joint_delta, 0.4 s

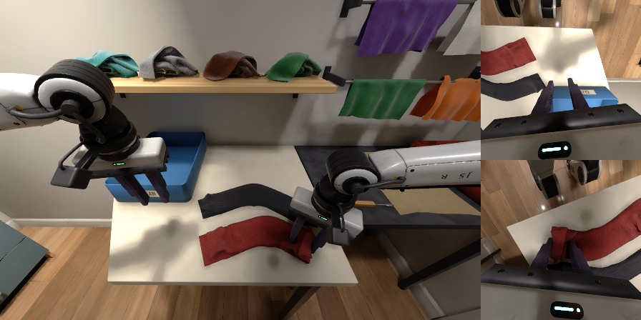R joints 111 46 -118 127 -86 68 -75, 360 -166 18, 3 5 -100, 48 88 6, 42. L joints 113 51 -96 121 -81 92 -102, 408 206 141, 16 3 -99, -16 99 0, 36. Torso joints 269. Base. Head 0 38. Camera 156 0 451, 79 0 -61, 0 -100 0

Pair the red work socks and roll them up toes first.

R503509497508497506499495 L500499500500500500500500
